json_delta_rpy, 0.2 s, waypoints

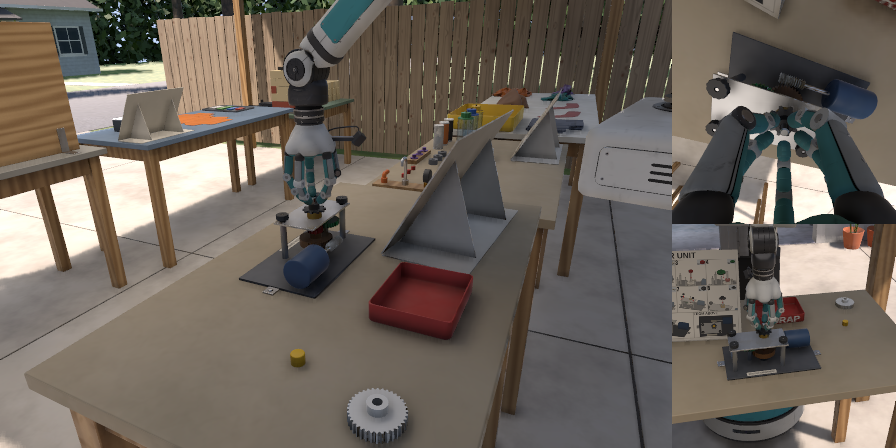R 680 119 139, -1 0 -100, 38 93 0, 27, tips 0 -22 147, 20 -7 147, 13 17 147, -13 17 147, -20 -6 147. Camera 44 775 438, 61 -70 -37, -76 -65 -3

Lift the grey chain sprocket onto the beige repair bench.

{"arm": {"position": {"x": 0.0, "y": 0.0, "z": -12.0}, "rotation": {"roll": 0.0, "pitch": -0.4, "yaw": 0.0}, "grip": 0.16, "thumb": {"thumb_x": 0.0, "thumb_y": 2.0, "thumb_z": 0.0}, "index": {"index_x": -2.0, "index_y": 1.0, "index_z": 0.0}, "middle": {"middle_x": -1.0, "middle_y": -1.0, "middle_z": 0.0}, "ring": {"ring_x": 1.0, "ring_y": -2.0, "ring_z": 0.0}, "little": {"little_x": 2.0, "little_y": 0.0, "little_z": 0.0}}}
